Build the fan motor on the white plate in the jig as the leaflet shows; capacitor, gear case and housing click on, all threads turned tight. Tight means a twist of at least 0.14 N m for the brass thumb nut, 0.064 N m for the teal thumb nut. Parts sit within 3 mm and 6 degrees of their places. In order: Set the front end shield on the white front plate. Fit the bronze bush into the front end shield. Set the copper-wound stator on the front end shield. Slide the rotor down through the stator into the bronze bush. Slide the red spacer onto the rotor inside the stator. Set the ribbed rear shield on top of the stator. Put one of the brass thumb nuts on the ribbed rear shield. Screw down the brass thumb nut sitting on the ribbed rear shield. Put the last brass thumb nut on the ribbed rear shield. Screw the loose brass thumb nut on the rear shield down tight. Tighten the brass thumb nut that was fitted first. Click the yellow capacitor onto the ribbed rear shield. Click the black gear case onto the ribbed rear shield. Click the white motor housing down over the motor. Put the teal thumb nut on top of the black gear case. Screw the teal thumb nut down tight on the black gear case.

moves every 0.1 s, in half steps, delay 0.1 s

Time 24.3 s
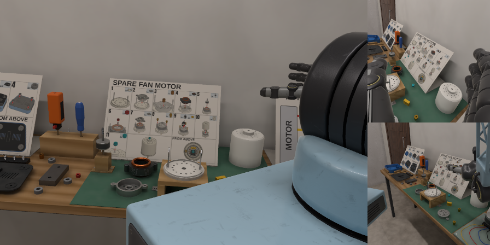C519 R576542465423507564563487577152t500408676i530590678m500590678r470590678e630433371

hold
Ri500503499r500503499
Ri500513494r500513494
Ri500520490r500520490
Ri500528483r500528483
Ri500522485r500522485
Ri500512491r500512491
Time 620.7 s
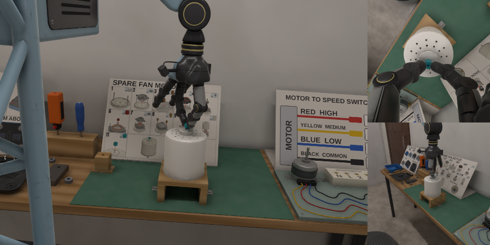C519 R510570462500600499434500576007t500483676i530625656m500514678r470625657e422426458

R500506500500442500500t500505498i500495504m500493497r500496504
R500506500500442500500i500493506r500493506
R500504500500442503500i500493506r500493506
R500504500500442503500i500493505r500494504
R500506500500442500500i500492506r500495504
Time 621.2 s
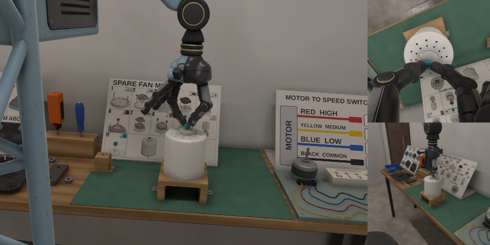C519 R510570462500600500406500533005t500484675i530618662m500513677r470618662e424424458

R498506501500442500500r500495504
R498504501500442500500r500495503
R500504500500442500500r500498501
R500506500500442503500r500499500
R500506500500442503500
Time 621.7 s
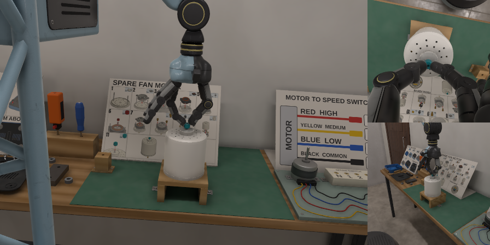C519 R510570462500600500402500481005t500484675i530611667m500513677r470612667e427421457

R500504500500442500500
R500504500500442500500
R500504500500442500500
R500506500500442500500
R500506500498442501500
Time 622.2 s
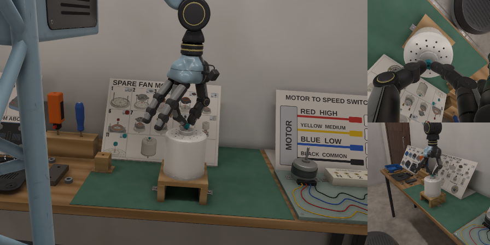C519 R510570462500600500425500434005t500485675i530611667m500513677r470612667e430418456

R499504498500442503500
R500506500501442502500
R500506500500442500500
R500504500498442501500
R498506501498442501500
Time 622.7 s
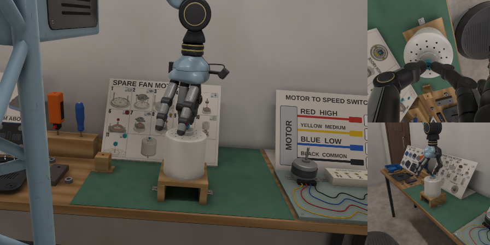C519 R510570462500600500469500405005t500485675i530611667m500513677r470612667e434415455

R500506500500442500500
R500504500501442502500
R499506498500442503500t500503499i500501499m500493497
R500506500498444501500
R500504500500442500500
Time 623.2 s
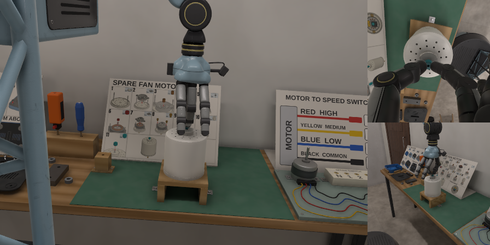C519 R511570462500600500521500402005t500485675i530611667m500513677r470612667e438411454

R498506501500442500500r500501500
R500506500500442500500i500501499
R500504500500442500500r500501499
R499506498500442503500i500502499r500501499
R500506500498442501500
